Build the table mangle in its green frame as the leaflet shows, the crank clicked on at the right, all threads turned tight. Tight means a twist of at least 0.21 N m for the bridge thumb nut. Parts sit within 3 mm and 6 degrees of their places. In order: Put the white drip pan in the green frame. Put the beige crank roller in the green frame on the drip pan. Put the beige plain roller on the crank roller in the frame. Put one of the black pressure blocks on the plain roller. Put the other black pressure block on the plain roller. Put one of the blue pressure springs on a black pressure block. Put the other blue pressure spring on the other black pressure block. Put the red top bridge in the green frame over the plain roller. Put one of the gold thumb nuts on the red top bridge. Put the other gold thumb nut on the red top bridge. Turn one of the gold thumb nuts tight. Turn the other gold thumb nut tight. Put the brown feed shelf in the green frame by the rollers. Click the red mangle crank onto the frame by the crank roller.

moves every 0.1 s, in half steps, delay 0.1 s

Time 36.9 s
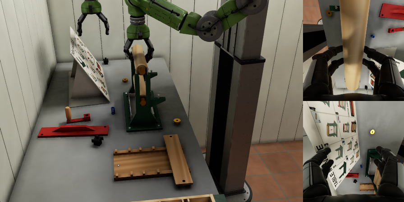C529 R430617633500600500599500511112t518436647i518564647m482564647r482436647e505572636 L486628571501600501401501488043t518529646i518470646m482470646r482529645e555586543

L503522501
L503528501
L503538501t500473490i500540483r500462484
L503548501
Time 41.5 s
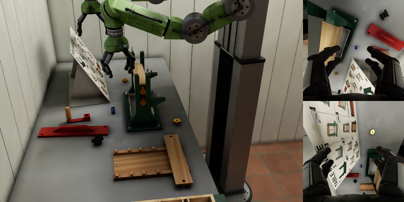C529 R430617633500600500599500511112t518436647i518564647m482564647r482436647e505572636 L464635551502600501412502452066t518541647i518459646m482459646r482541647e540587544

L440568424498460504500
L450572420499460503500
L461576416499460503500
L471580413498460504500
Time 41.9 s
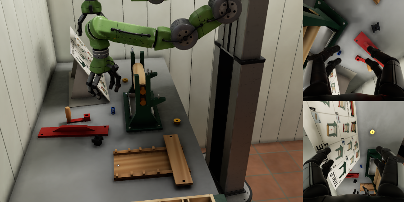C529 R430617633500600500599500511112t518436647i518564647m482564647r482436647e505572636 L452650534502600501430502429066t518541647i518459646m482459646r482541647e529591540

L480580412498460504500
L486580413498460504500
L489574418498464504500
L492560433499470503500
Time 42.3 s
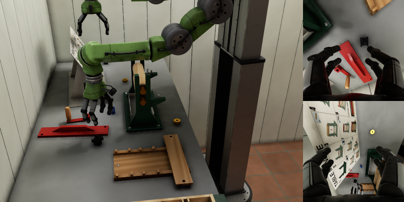C529 R430617633500600500599500511112t518436647i518564647m482564647r482436647e505572636 L447667516501600500453501412066t518541647i518459646m482459646r482541647e522594533

L494542451499478503500
L498522475
L502506492
hold
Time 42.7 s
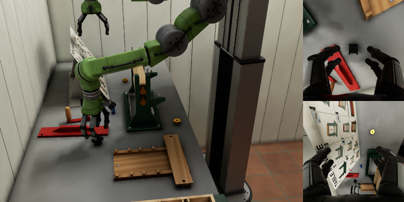C529 R430617633500600500599500511112t518436647i518564647m482564647r482436647e505572636 L446675507500600500465500407066t518541647i518459646m482459646r482541647e518593528

hold
L504522502t500497500i500503501m500504501r500497500
L502544503t500491500i500509501m500509501r500491500
L501548502t500495499i500507499m500507499r500493499
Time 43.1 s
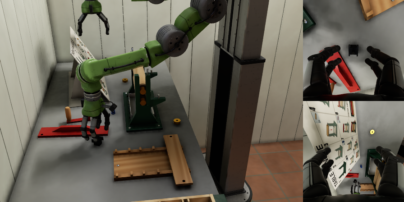C529 R430617633500600500599500511112t518436647i518564647m482564647r482436647e505572636 L446678508500600500464500407063t518539647i518460647m482461647r482539647e518593528

L500534500t500481496i500528493m500527493r500472493
L503518501t500497500i500503500m500503500r500497500
Lt500490498i500514497m500514497r500486497
Lt500505502i500491503m500491503r500510503
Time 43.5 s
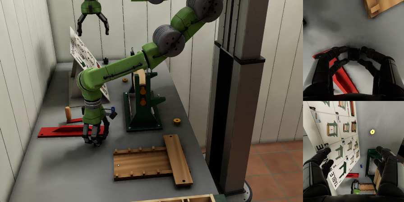C529 R430617633500600500599500511112t518436647i518564647m482564647r482436647e505572636 L446684508500600500464500407034t518527645i518476645m482476645r482524645e515593528

Lr500507502
Lm500491502r500509502
Lt500498500i500503500m500502500r500497500
Lt500491500i500505500m500508500r500493500
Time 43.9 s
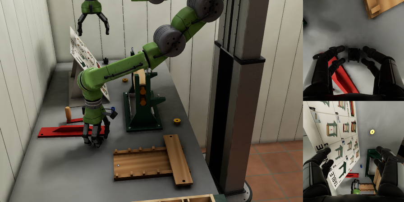C529 R430617633500600500599500511112t518436647i518564647m482564647r482436647e505572636 L446684508500600500464500407043t518530647i518471647m482470647r482530647e515593528

Lt500490500i500505500m500510500r500490500
Lt500495500i500505500m500505500r500495500
Lt500497500i500505500m500504500r500495500
Lt500499500i500501500m500501500r500498500
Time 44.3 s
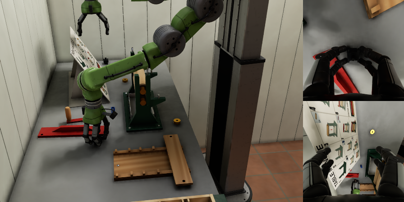C529 R430617633500600500599500511112t518436647i518564647m482564647r482436647e505572636 L446684508500600500464500407028t518521647i518477647m482478647r482522647e515593528

Lt500493498i500509497m500510497r500490497
Lt500487495i500517493m500518493r500481492
L503494501t500484493i500523490m500524490r500476489
L503472501t500485494i500522491r500477490
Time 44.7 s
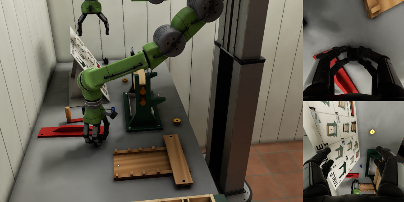C529 R430617633500600500599500511112t518436647i518564647m482564647r482436647e505572636 L446684508500600500464500407024t519519646i518478646m482480646r482520646e515593528

L507446503500498500500m500522491r500478491
L519418511500492500500
L530400521500488500500
L537392526500484500500
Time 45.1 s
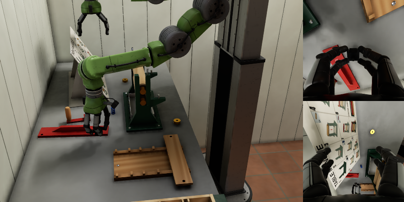C529 R430617633500600500599500511112t518436647i518564647m482564647r482436647e505572636 L448671509499600500468500405024t519518646i518479646m482480646r482520646e521595530

L539392527499484498500
L539392527501484497500
L538392528502482496500
L533390528501482497500
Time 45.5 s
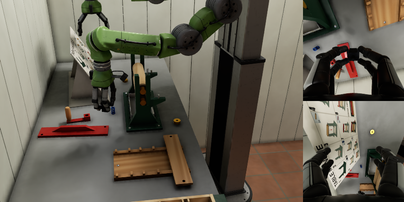C529 R430617633500600500599500511112t518436647i518564647m482564647r482436647e505572636 L456648515498600499479499402024t519518646i518479646m482480646r482520646e531595534

L529388529501482497500
L532392534501482497500
L542400542501482497500
L560422551502482496500
